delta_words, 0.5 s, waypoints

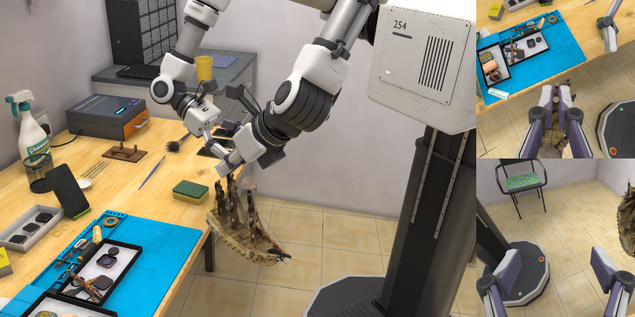R 3 434 837, 76 44 -49, -56 4 -83, 82. L -17 389 669, -52 74 41, 69 8 72, 6. Camera 718, 0 48 87, 100 -1 0

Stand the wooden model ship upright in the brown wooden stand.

R right 13 down 3 near 52 tipaway 2 tipright 1 L right 43 up 29 near 18 tipaway 4 ccw 8 tipright 4 close 6
